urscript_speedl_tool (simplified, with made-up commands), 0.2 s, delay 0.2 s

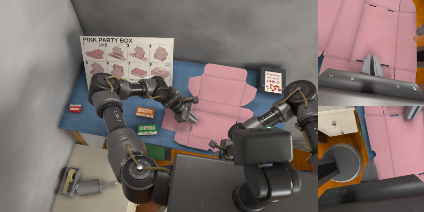R 220 1172 360, -25 93 27, 20 -22 95, 0. L 132 1176 532, 58 81 -13, -24 1 -97, 6. Base. Camera 1194, -3 89 46, 100 3 0

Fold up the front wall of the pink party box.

right: speedl(in_tool([0.017, 0.048, -0.037, 0.04, 0.00, 0.05]), a=5)
right: rq_move(254)
left: speedl(in_tool([0.000, 0.000, 0.000, 0.00, 0.00, 0.00]), a=5)
left: rq_move(236)
set_base([0.000, 0.000, 0.00])
